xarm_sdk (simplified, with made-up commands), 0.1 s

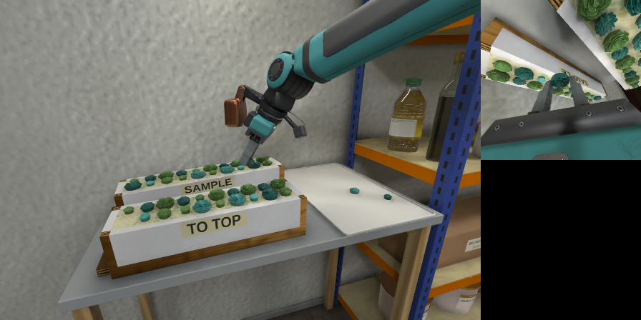R 746 369 140, 27 42 -87, -85 53 0, 33. Camera 184 507 334, 92 -20 -33, -23 -97 -5
arm.set_servo_cartesian([746.5, 369.2, 140.1, -179.7, 29.7, -122.1])
arm.set_gripper_position(259)

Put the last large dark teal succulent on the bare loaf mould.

arm.set_servo_cartesian([714.6, 427.3, 141.5, -180.3, 30.1, -124.9])
arm.set_gripper_position(238)
